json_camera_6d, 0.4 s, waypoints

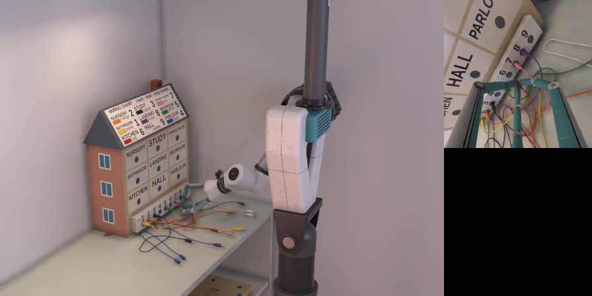R -145 216 2348, -72 40 57, 51 86 4, 6, tips 0 -8 197, 10 4 199, -9 3 199. Base. Camera 1011, -1 -94 -33
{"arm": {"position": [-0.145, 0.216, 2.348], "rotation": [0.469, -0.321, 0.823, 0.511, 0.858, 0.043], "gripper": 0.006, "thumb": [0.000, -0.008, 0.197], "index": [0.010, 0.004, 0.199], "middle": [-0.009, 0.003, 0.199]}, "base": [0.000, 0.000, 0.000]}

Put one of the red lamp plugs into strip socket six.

{"arm": {"position": [-0.153, 0.213, 2.348], "rotation": [0.459, -0.314, 0.831, 0.587, 0.810, -0.018], "gripper": 0.007, "thumb": [0.000, 0.003, 0.194], "index": [-0.011, -0.007, 0.190], "middle": [0.012, -0.006, 0.190]}, "base": [0.000, 0.000, 0.000]}
